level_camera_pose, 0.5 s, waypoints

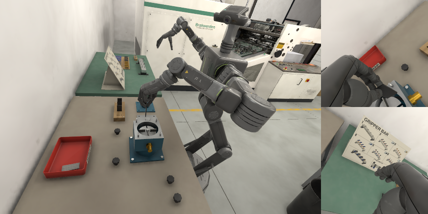R 72 275 1329, 0 100 0, -100 0 2, 96, tips 15 -12 123, 21 106 124, 4 106 125, -13 107 122, -28 104 102. L -14 384 610, -6 100 0, 99 6 9, 0, tips 15 -40 124, 24 -54 126, 6 -55 125, -10 -42 56, -22 -42 51. Base. Camera 641, 7 54 84, 99 -13 0
R518569582500600500400500502096t500500500i500500500m500500500r500500500l500500500 L497596402494600500599506509000t500500500i500500500m500500500r500500500l500500500 B500500500

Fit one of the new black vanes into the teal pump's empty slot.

L500606398494600499597506522000t502485495i498509497m500505497l501501500
